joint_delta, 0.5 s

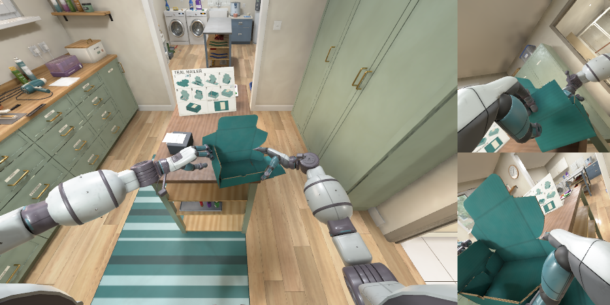R joints 21 23 -9 84 92 -65 0, 634 -131 892, -27 88 -39, 96 29 -1, 119, tips 23 -29 142, 29 147 142, 6 146 144. L joints 38 59 -60 110 0 13 54, 586 98 979, 41 -63 -66, -34 57 -75, 28, tips 21 -34 153, 30 -81 154, 6 -82 155. Torso joints 567. Base. Head 0 47. Camera 110 0 1546, 68 0 -73, 0 -100 0

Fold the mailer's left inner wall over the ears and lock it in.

R500500500500500500501500t501500500i501500501m500500500 L645498360497378477483501i500497501 B500500500
